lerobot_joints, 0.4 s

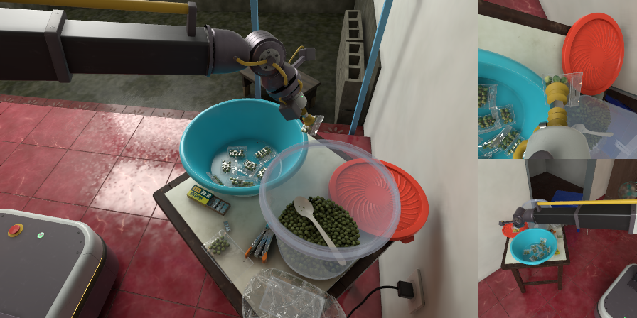R joints 64 76 188 194 -12 -47 133, 425 -849 148, 7 -50 -86, -22 -85 47, 0. Torso joints 524. Camera -79 -844 615, 62 20 -76, 22 -97 -8
{"j1.pos": 64.3, "j2.pos": 75.8, "j3.pos": 187.6, "j4.pos": 193.7, "j5.pos": -11.7, "j6.pos": -47.4, "j7.pos": 132.9, "grip.pos": 0, "t1.pos": 523.7}

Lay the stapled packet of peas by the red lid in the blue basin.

{"j1.pos": 62.5, "j2.pos": 72.3, "j3.pos": 161.6, "j4.pos": 167.6, "j5.pos": -5.1, "j6.pos": -41.4, "j7.pos": 143.9, "grip.pos": 0, "t1.pos": 523.7}
